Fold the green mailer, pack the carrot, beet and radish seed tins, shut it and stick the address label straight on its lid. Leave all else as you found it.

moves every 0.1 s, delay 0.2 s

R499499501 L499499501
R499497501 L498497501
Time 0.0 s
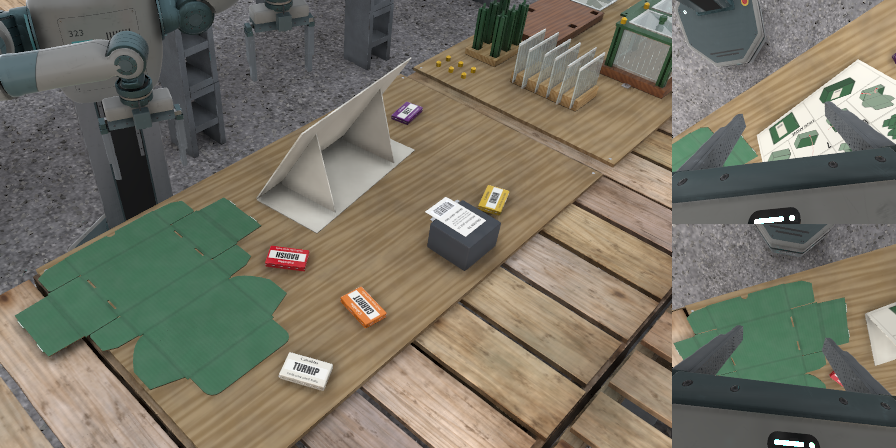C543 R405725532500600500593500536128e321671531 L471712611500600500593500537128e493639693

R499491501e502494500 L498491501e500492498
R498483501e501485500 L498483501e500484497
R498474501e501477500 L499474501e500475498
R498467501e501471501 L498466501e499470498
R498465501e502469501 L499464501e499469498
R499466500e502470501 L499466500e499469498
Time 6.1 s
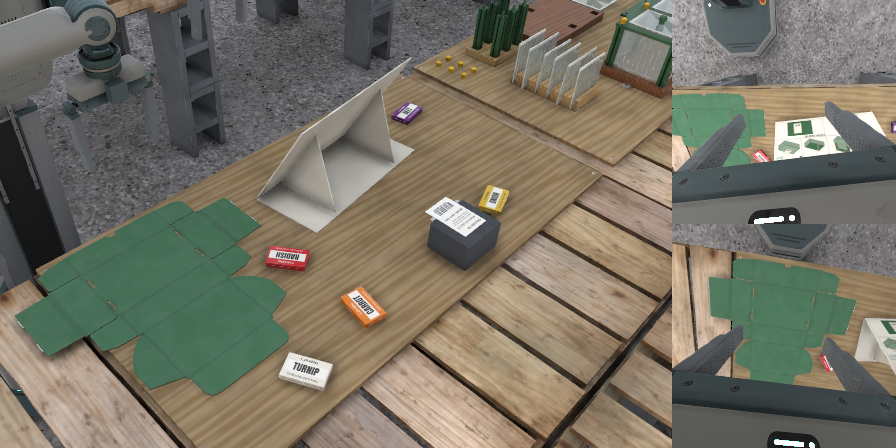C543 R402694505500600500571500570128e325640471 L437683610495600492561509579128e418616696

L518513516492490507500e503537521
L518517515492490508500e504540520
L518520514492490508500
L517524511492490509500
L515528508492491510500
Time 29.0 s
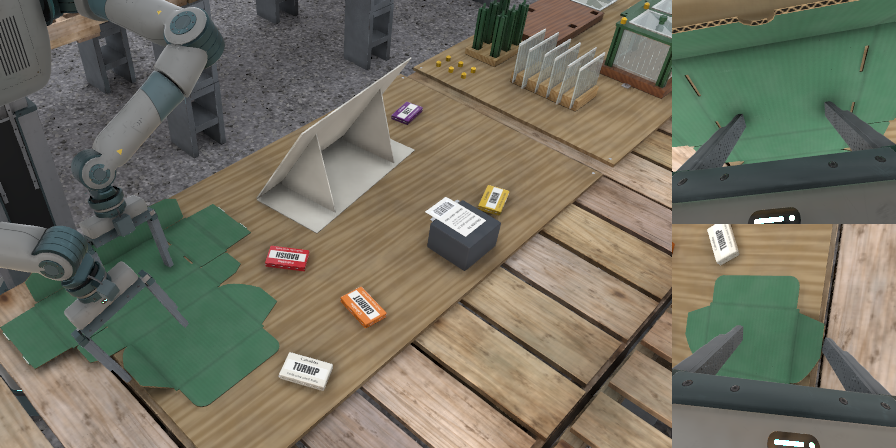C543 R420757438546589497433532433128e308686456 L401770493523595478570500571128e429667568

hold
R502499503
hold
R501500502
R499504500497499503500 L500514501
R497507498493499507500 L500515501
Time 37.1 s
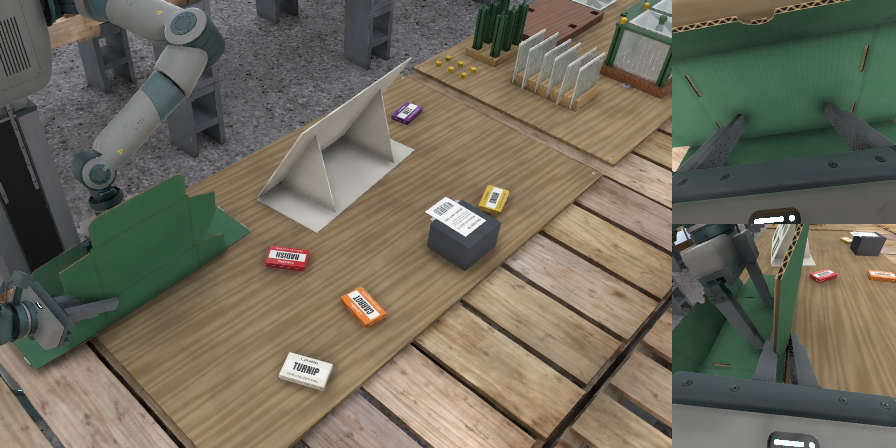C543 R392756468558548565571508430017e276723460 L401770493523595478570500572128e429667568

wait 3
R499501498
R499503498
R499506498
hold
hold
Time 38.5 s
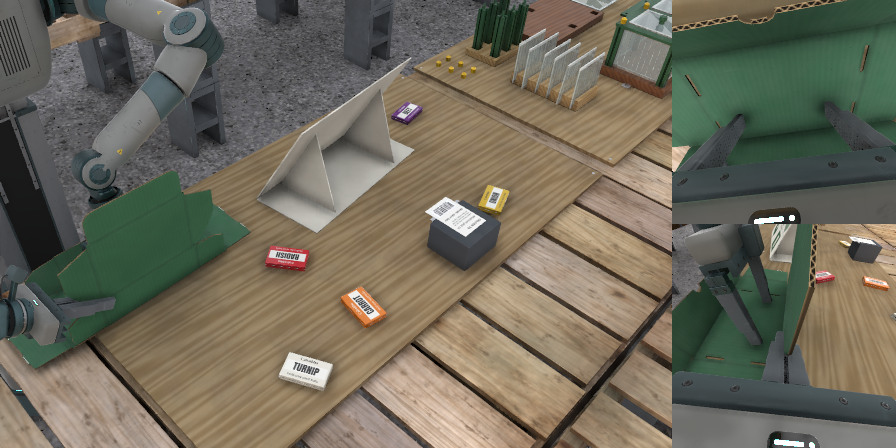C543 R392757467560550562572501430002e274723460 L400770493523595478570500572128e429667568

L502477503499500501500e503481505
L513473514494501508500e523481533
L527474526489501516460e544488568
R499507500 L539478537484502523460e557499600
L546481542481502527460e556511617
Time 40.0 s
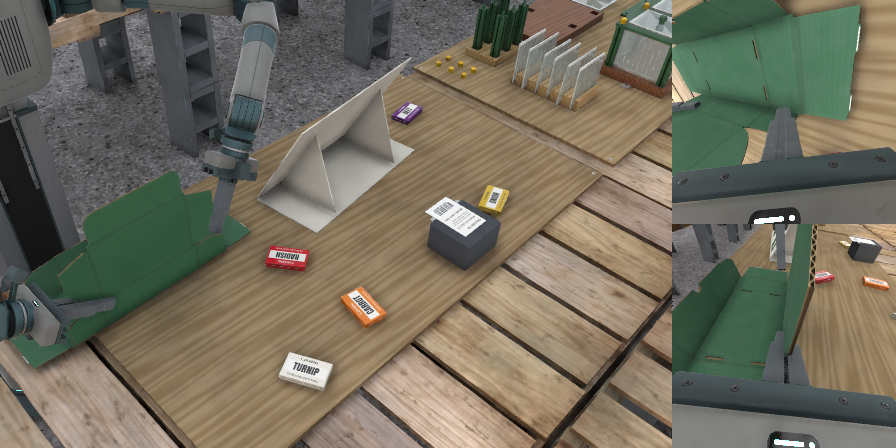C543 R393757467560549563572501430002e274723460 L438760522475582449558555559000e453675637

L527499475509500491500
L519499478
L510499487
L504499495
hold
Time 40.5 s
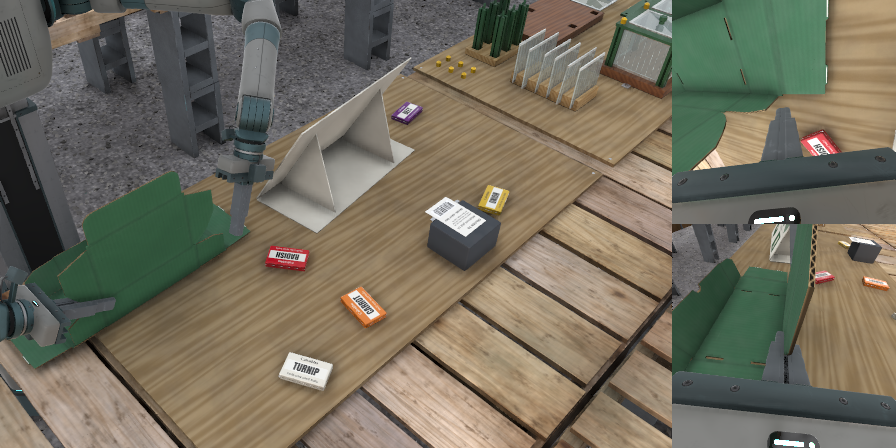C543 R393757467560549563572501430002e274723460 L449760519483589458564542565000e453671627

hold
R498507500499500500500
hold
hold
hold
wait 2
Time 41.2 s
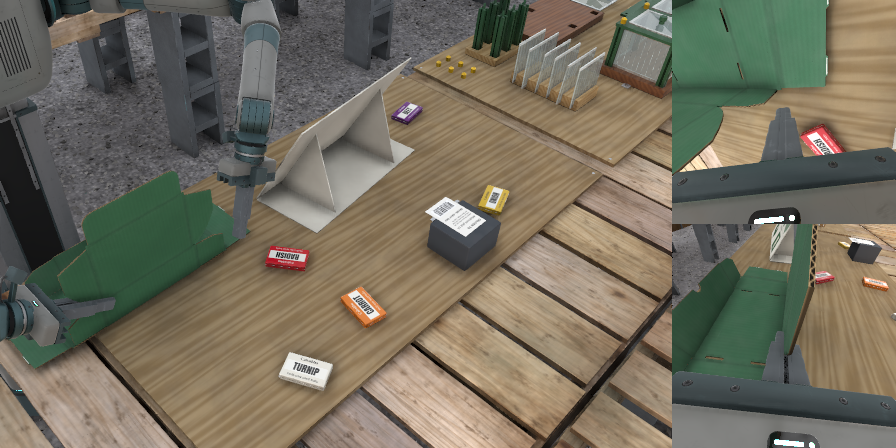C543 R392757467560549563572501430002e274723460 L450760518485590459564541565000e453671625

L499500499
hold
L499501499
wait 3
L490499494495500505500
L481499488490500511500
L474499483485500516500e499531513
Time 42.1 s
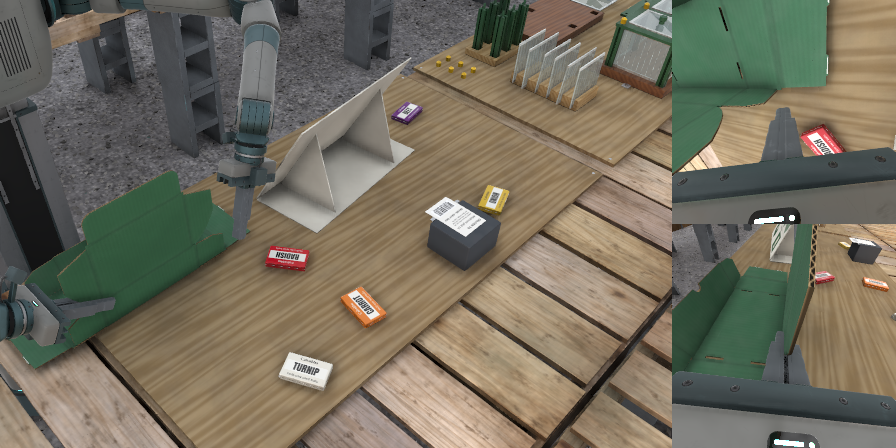C543 R392757467560549563572501430002e274723460 L450760517485590459564541565000e453671625

L472498483483500517500e498534516
L469498497486500513500e499525521
L466498510e500511524
L458498516496499503500
L452499513498499500500
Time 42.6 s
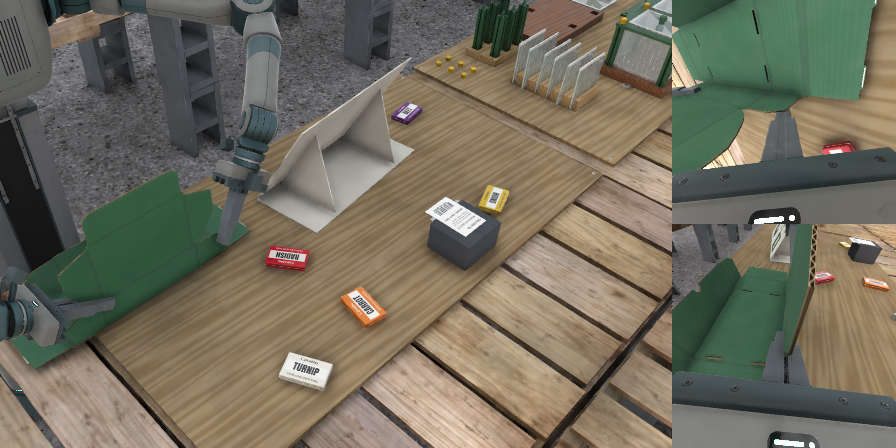C543 R392757467560549563572501431002e274723460 L440760513470577444555562556000e453680630

R499507499 L449500500497497498500
L452500488496496496500
L458500477495495495500
L466499469495495495500
L476499464495495496500
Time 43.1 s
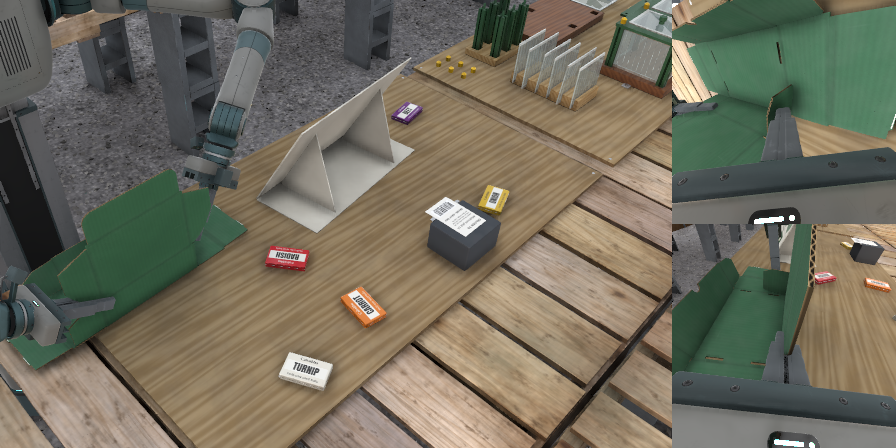C543 R392757467560549563573500431002e275723460 L424760515473575440554564555000e453677634

L486498461496495497500e496509466
L497498463e496505469
L503499468498498499500e496501472
L505499478e497498480
L503498489
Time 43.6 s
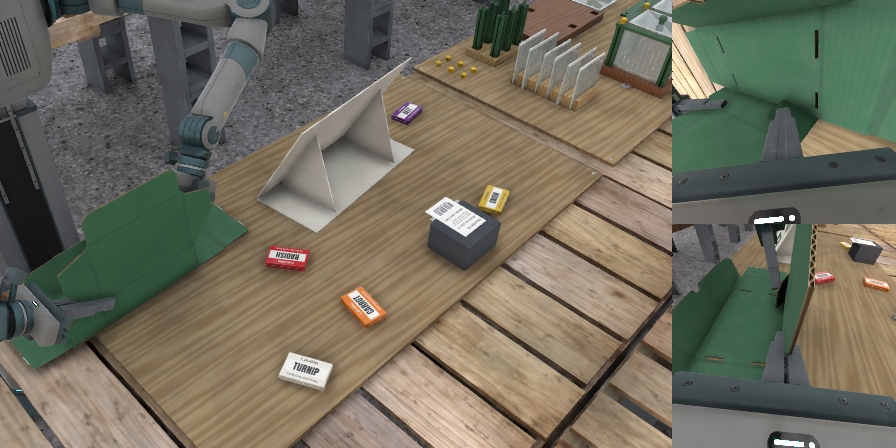C543 R392757467560549563572501431002e274723460 L417760501481573435554564555000e452678622

L497489503501502501500
L490478518503504503500
L489468538506507506500
L489462557508509508500
L490467574509511510500
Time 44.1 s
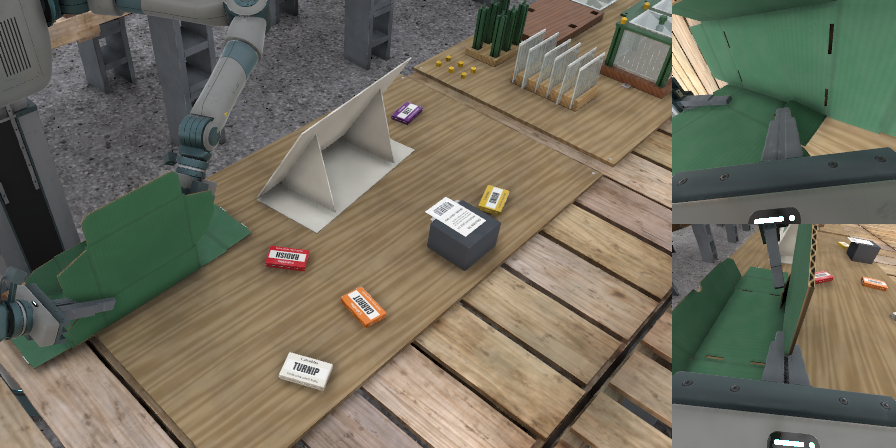C543 R393757467561549563571501430002e274723460 L417757500478573436554564555000e452675618

L489475587510513511500
L485486591509513510500
L479495590508511509500e496504569
L468507582506508507500
L461520570
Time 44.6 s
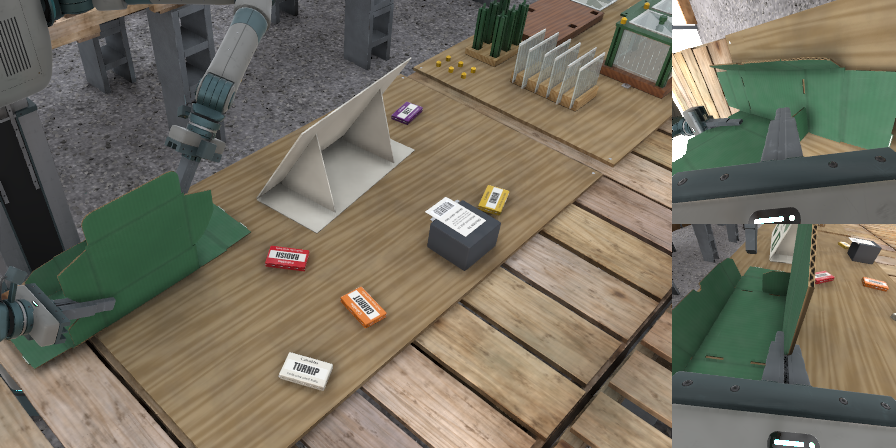C543 R393757467560549563572501430002e274723460 L413747529462577448554564555000e453669640

L465538542
L476551514e500523492
L496544495
L513528487
L526512480
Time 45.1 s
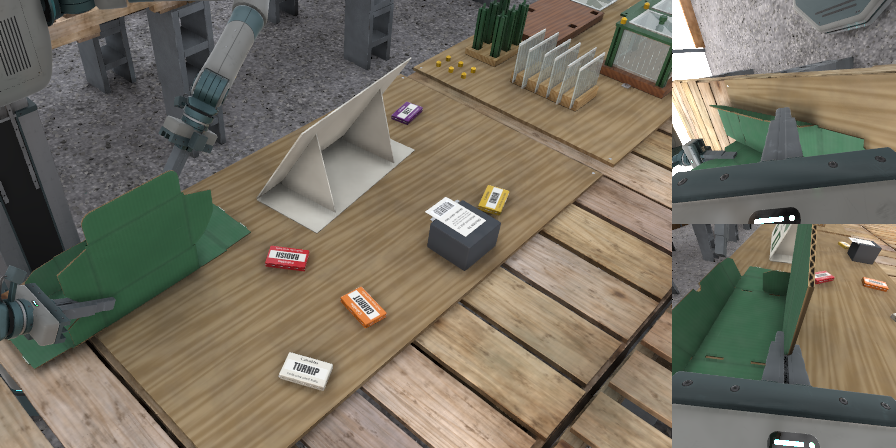C543 R392757467560549562572500430002e274723460 L402758548456577453553564555000e451673656

L530503471
L524500458
L514500450e504504452
L498499448e503501447
L484499451e501499446
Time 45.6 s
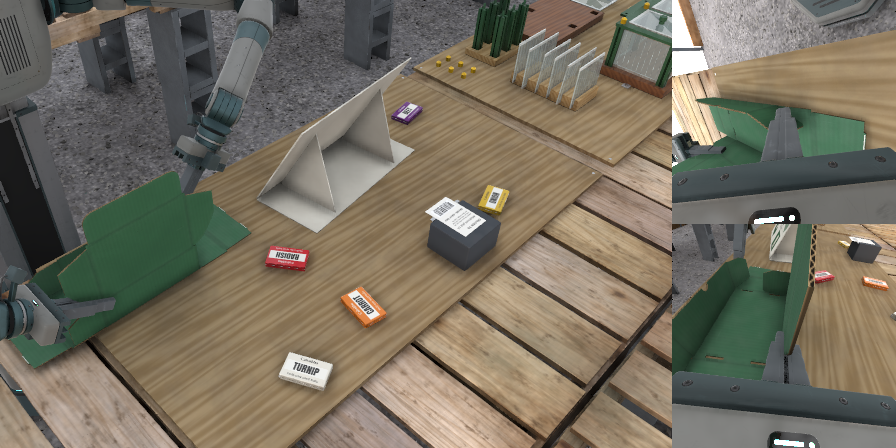C543 R393757467560550562572500430002e274722460 L411763538455577454553564555000e452678648

L473499461e500497455
L468499471
L466499482
L468497490
L480487493
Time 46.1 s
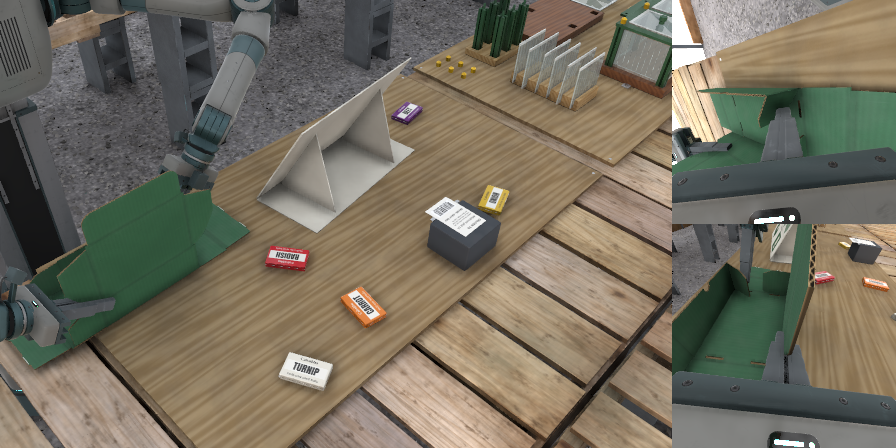C543 R392757467560549563572501431002e274723460 L404763522455577454554564555000e453677630

L498473493
R499505500500501500500 L523461498
R498504499501501499500 L545456507e502486525
R497501498503501497500 L563464520e502491538
R496499497504501496500 L572475530
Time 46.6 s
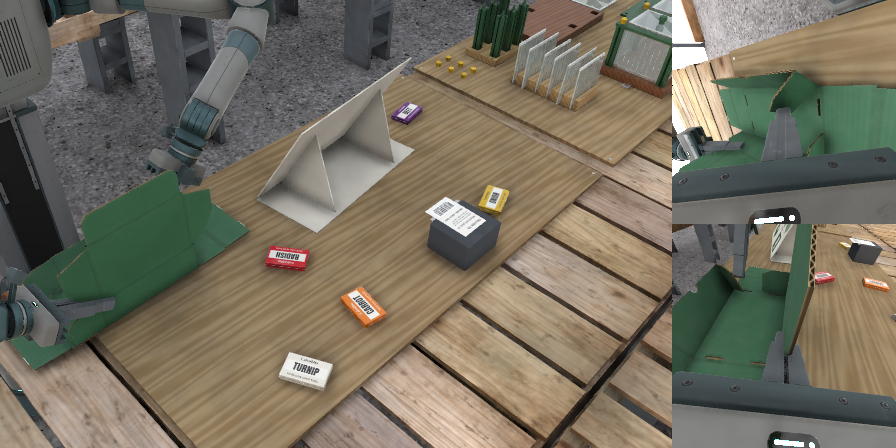C543 R392756467560549563572501431002e274723460 L402755519456577454554564555000e453673626

R496498497505501495500 L573492541
R495498496506501494500 L570503546
R496499497505501495500 L561511548e496513541
R496500497504501496500 L550513544e496509533
L532510532
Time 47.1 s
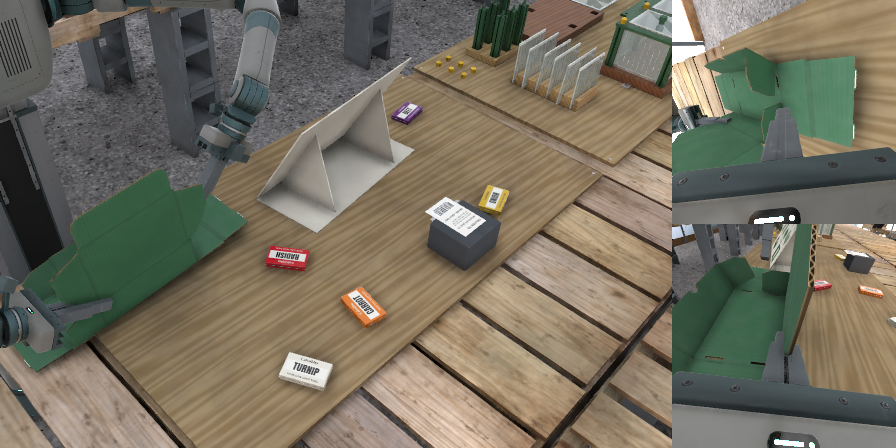C543 R391756466563541566572501431002e273725461 L429749532455577454553564555000e453673643

L517506518
R498502499501501499500
hold
hold
hold
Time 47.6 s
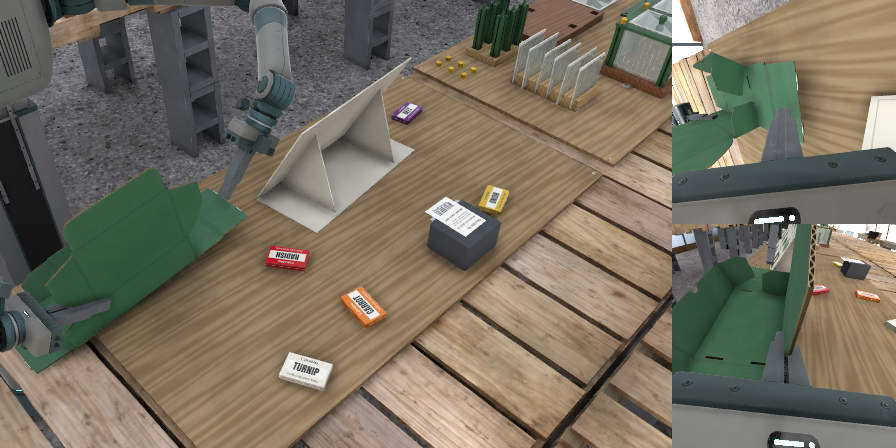C543 R391755465564538567572500431002e273727462 L440752542455576454553564555000e452675652

L504509514507500493500
L509520527514500487500
L509531532516500484500
L507537528515500485500
L503540519510500490500
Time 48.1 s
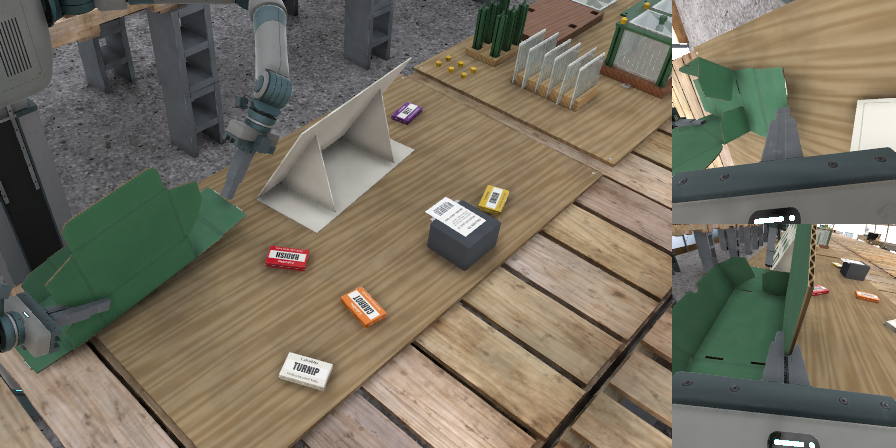C543 R391755465564538567572500431002e273727462 L441756546461583460558556559000e452674653

L501538510506500494500e502506486
L498530503e501509488
L496518497e501507489
L492508492500500500500e501505489
L488502489498500501500e501504490
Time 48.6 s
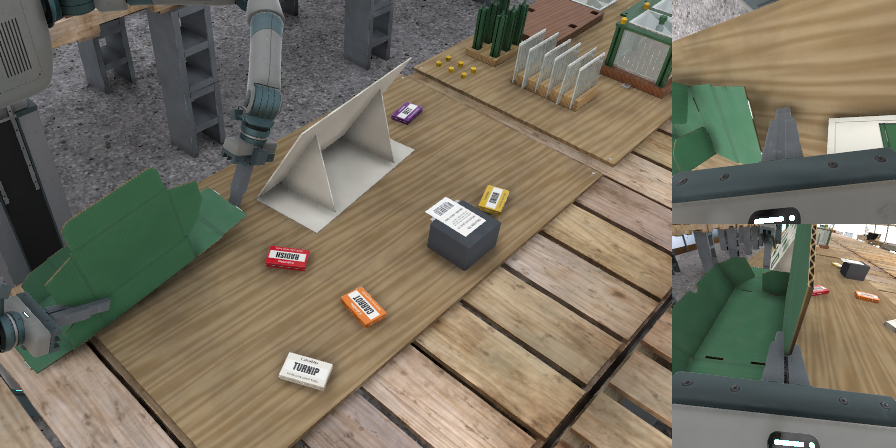C543 R391755465564538567572500431002e273727462 L443770552470591470563542565000e452674650

R500503501499501502500 L487494487496500503500
R501503502497501504500 L486488487494499507500
R502505503495501506500 L486480487494493512500
R503507503493501506500 L485474487495486517500
R502508503493500506500 L481466483498479520500
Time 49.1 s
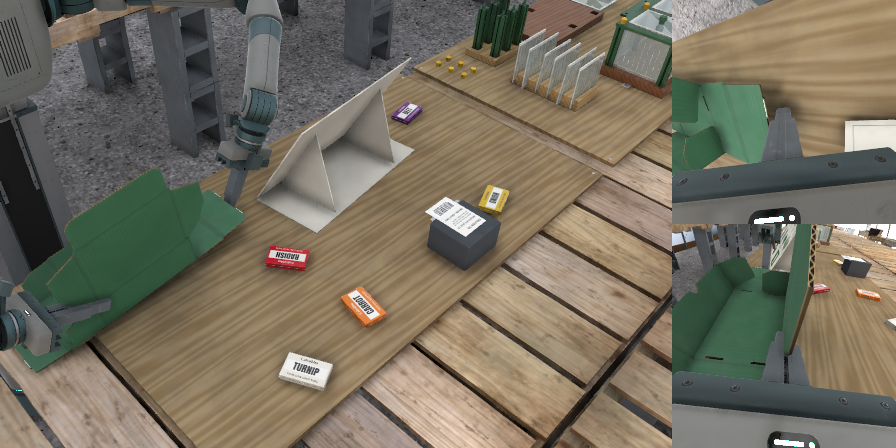C543 R391756466564540566572501430002e273726461 L439769548467588466561547564000e453675648

R502508504494500505500 L477461479502474521500
R501507502 L472459478505470520500e501483499
L469461479507467517525
Re503503502 L467469482506467513500e501469498
L467477485505469509500e500470496
